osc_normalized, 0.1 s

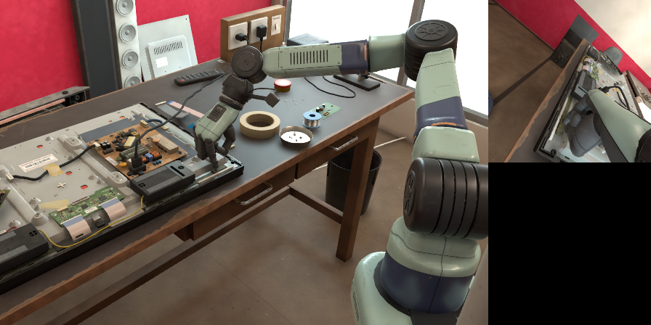R 358 392 44, 0 0 -100, -71 71 0, 0, tips 22 44 80, 17 49 125, 6 44 74, -10 40 66, -22 39 60. Camera -618 308 686, 84 2 -55, 4 -100 3

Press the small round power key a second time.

[0.000, 0.000, 0.000, 0.000, 0.000, 0.000, 1.00, 0.000, 0.000, 0.000, 0.004, -0.016, -0.003, 0.000, 0.000, 0.000, 0.000, 0.000, 0.000, 0.000, 0.000, 0.000]
